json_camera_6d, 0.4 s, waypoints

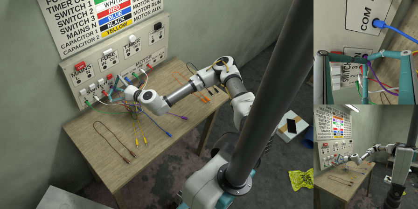R -244 -91 1235, -75 -25 61, 6 90 44, 5, tips 0 -2 161, 11 5 168, -11 4 168. Base. Camera 1036, 1 -60 -80
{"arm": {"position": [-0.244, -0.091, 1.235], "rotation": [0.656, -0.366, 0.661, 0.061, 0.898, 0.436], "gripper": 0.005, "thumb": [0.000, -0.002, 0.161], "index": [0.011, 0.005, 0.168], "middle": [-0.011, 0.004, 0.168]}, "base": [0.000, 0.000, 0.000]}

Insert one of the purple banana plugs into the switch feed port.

{"arm": {"position": [-0.236, -0.088, 1.229], "rotation": [0.685, -0.346, 0.641, -0.062, 0.849, 0.525], "gripper": 0.021, "thumb": [0.000, -0.016, 0.167], "index": [0.015, 0.009, 0.167], "middle": [-0.015, 0.009, 0.167]}, "base": [0.000, 0.000, 0.000]}
